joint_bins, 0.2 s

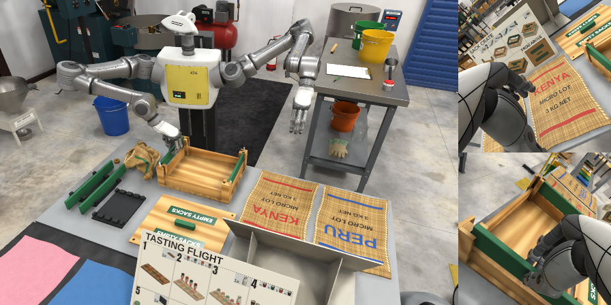R joints 94 54 -88 130 84 -41 16, 524 8 115, -2 -4 -100, 12 99 -4, 5, tips 17 39 134, 25 60 136, 7 59 136, -12 58 131. L joints 54 131 -51 125 117 -43 7, 481 526 273, 0 -1 -100, -99 16 0, 104, tips 9 10 133, 25 -112 135, 6 -113 135, -11 -113 131. Torso joints 617. Base. Camera 1584 356 918, -80 -7 -60, -11 99 2

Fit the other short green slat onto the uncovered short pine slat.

124 126 126 128 121 129 130 0 128 128 128 128 128 128 128 128 128 128 128 128 128 128 128 128 128 128 128 255 128 128 128 128 128 128 128 128 128 128 128 128 128 128 128 128
